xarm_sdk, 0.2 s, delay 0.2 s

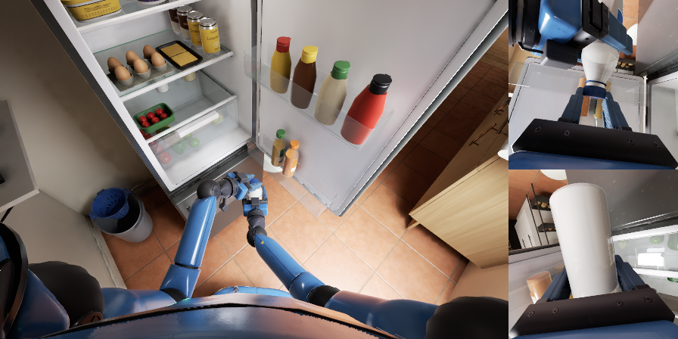R 561 40 -15, 97 12 -21, -12 99 0, 72. L 543 37 83, 56 -60 -57, 73 69 0, 36. Camera 103 5 801, 57 4 -82, 7 -100 0
right.set_servo_cartesian([560.8, 39.9, -15.0, 178.9, 77.9, -174.1])
right.set_gripper_position(652)
left.set_servo_cartesian([542.9, 37.0, 83.0, -179.7, 55.1, 133.6])
left.set_gripper_position(330)

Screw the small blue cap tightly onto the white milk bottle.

right.set_servo_cartesian([560.1, 39.9, -14.4, 179.3, 78.0, -173.6])
right.set_gripper_position(562)
left.set_servo_cartesian([542.9, 36.5, 83.6, -179.8, 55.4, 133.5])
left.set_gripper_position(501)
